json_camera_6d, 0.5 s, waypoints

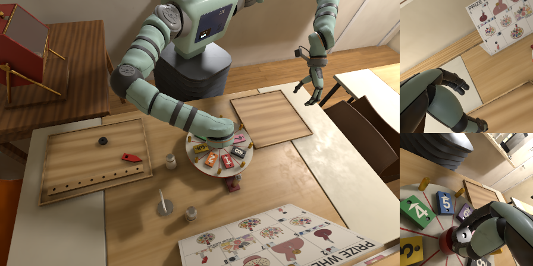R 80 22 720, -7 55 83, 50 -70 51, 24, tips 11 22 104, 18 58 105, 3 58 105. L 400 -141 742, -33 62 71, -40 -77 49, 57, tips 13 -4 104, 18 -74 105, 4 -74 105. Base. Camera 706, 7 -55 -83
{"right": {"position": [0.080, 0.022, 0.720], "rotation": [-0.863, -0.453, 0.226, 0.501, -0.699, 0.511], "gripper": 0.024, "thumb": [0.011, 0.022, 0.104], "index": [0.018, 0.058, 0.105], "middle": [0.003, 0.058, 0.105]}, "left": {"position": [0.400, -0.141, 0.742], "rotation": [-0.856, 0.124, -0.502, -0.400, -0.774, 0.490], "gripper": 0.057, "thumb": [0.013, -0.004, 0.104], "index": [0.018, -0.074, 0.105], "middle": [0.004, -0.074, 0.105]}, "base": [0.000, 0.000, 0.000]}

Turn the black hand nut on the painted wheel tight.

{"right": {"position": [0.080, 0.022, 0.721], "rotation": [-0.044, -0.835, 0.549, 0.996, 0.003, 0.085], "gripper": 0.009, "thumb": [0.014, 0.038, 0.100], "index": [0.017, 0.048, 0.103], "middle": [0.003, 0.053, 0.104]}, "left": {"position": [0.400, -0.142, 0.742], "rotation": [-0.856, 0.124, -0.502, -0.400, -0.774, 0.491], "gripper": 0.058, "thumb": [0.013, -0.004, 0.104], "index": [0.018, -0.074, 0.105], "middle": [0.004, -0.074, 0.105]}, "base": [0.000, 0.000, 0.000]}
